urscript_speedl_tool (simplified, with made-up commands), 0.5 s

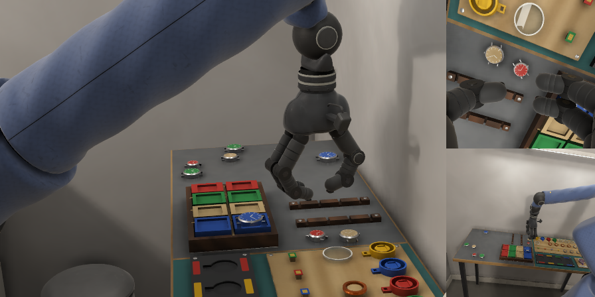R 134 465 1146, -1 100 0, -93 -1 -36, 31, tips 0 -28 159, 15 26 160, -15 26 160. Base. Camera 550, -1 32 95, 100 5 0

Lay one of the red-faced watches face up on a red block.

speedl(in_tool([0.000, 0.000, 0.015, 0.01, 0.01, -0.57]), a=5)
rq_move(202)
set_thumb([0.000, 0.000, 0.000])
set_index([0.000, 0.000, 0.000])
set_middle([0.000, 0.000, 0.000])
set_base([0.000, 0.000, 0.000])
